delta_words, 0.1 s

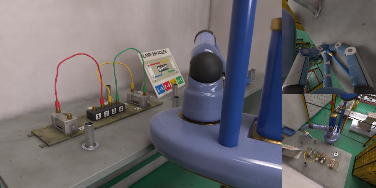R 337 418 1131, -55 65 -53, 46 76 46, 16, tips 0 -19 148, 15 0 144, -15 0 144. Base. Camera 428, 0 29 96, 100 1 0

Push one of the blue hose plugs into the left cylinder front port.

R left 2 down 6 near 2 tipaway 0 close 16t500511493i487501495m512501495 B500500500
